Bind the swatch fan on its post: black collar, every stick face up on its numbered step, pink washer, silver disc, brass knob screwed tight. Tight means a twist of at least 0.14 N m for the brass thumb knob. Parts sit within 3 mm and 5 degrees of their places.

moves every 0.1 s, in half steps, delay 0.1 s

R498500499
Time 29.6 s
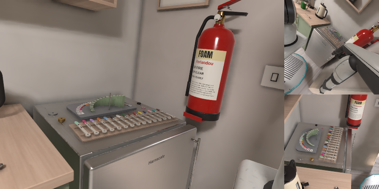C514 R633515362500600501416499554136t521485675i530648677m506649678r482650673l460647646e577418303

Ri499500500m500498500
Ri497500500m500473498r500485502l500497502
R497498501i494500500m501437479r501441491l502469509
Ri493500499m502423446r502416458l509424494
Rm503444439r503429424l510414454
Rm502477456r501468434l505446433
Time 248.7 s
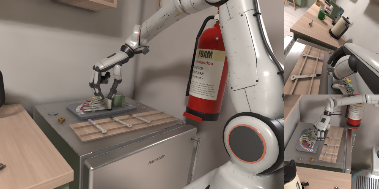C514 R466554433499600501410499457011t522552676i533584678m509583677r486557593l470556584e548457368

R497548391496460500500t500498501i500499501m500500501r500500501l500500501
R500546411496468500500t500502500i500499500m500499500r500500501l500500501
R501540442496478500500t500505499i500498500m500498499r500501497l500501498
R499534472t500498500i501500500m500501500r500500501l501500500
R501524490496496500500r500500501l500500501
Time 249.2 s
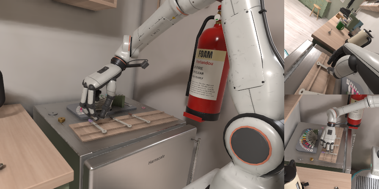C514 R465565413499600500423499436006t522555675i533583678m509582677r486557592l470556583e546457365

Rl500499502
hold
R502498498
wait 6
R502504498
R502512496
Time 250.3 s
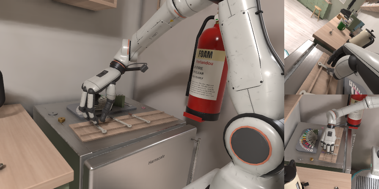C514 R466567412499600499424499435013t521550676i534584678m509584678r486557594l469555585e545457366

R502518496
R502520498
R502518498
R502514498t500502500i500497500m500498500
R502508498502500502500t500505500i500495500m500495500
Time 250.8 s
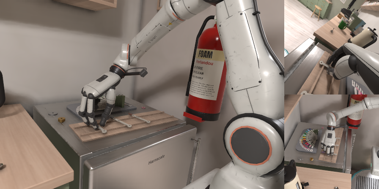C514 R466572412499600499424499435013t521550676i534584678m509584678r486557594l469555585e544458367

Ri499495500
Rt500504500i499494500m500495500
R500500500t500503499i499498499m500499499r500500499
Rt501507497i499497498m500498498r500500497l501501497
Rt501512496i499496498m500496497r500500496l501501496
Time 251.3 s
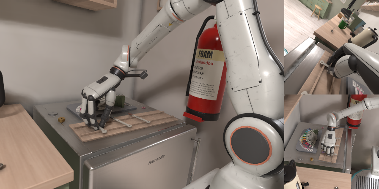C514 R466573412499600500424499435007t521551677i534579678m509580678r486557594l469555585e544458367

Rt501512496i499495498r500500496
Rr500500496l501501496
Ri499494498r500500496
Rr500500496l501501497
R502496498r500501496l500501497
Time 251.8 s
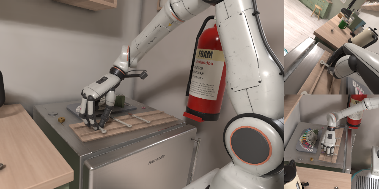C514 R466573412499600500424499435005t521553676i534579678m509580677r486557587l470557579e544458367

R502486498
R504472502m499495498r500501496l500501497
R508456517500508500500
R512444536500518500500r499501497l500501497
R519436565500530500500
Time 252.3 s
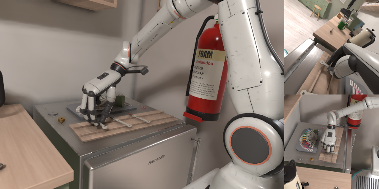C514 R466566415498600500421499439005t521553676i534579678m508580678r486558582l470559574e547457365

R526436590498542500500m500495498r499502498
R532432604500548500500
R534434607500550498500
R535446613502554498500r500502499
R535466617502556500500
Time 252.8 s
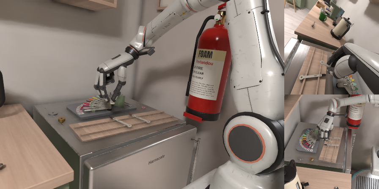C514 R474548440499600498403498475005t521553676i534579678m509580678r486560580l469559573e552456367

R536482621502558500500
R535496617504556498500
R529504598504548498500
R521506575504538500500
R513512544506522501500
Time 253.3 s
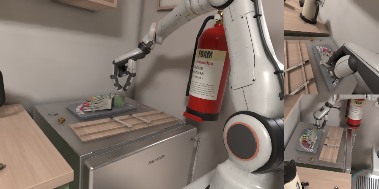C514 R482546470499600498403500524005t521553676i534579678m509580678r486561580l469559573e553459375

R508518521506510501500
R502514504
hold
hold
hold
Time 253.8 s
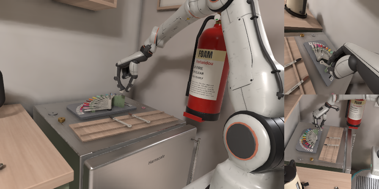C514 R483549475498600500405499531005t521553676i534579678m509580678r486561580l469559573e553460376

hold
hold
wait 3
R474500501t501513496i499494498m500494497
R447500504i499493498
R443502505500500498500
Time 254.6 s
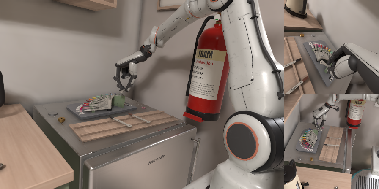C514 R479549475498600500405498531005t521553676i534579678m509580677r486561580l469559573e551461377

R457502505
R471502503t501514496
R484502500
R496502500
R500504498
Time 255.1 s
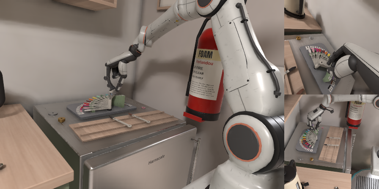C514 R470550476500600500405500531005t521553676i534579678m509580677r486561580l469559573e547463380

R500506498
R500504500
R502502500
R504502498
R502502498
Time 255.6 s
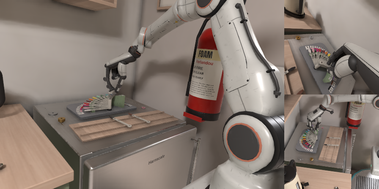C514 R470551476499600500405499531005t521553676i534579678m509580677r486561580l469559573e547463380

R500500500
hold
R502498498
hold
R502498500
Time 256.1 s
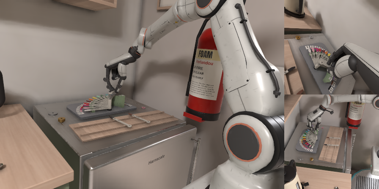C514 R470552476499600500405499531005t521553676i534579678m509580677r486561580l469559573e547463380

R502498502
hold
hold
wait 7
R502498498t502514495i498493497m499494498
R500500498
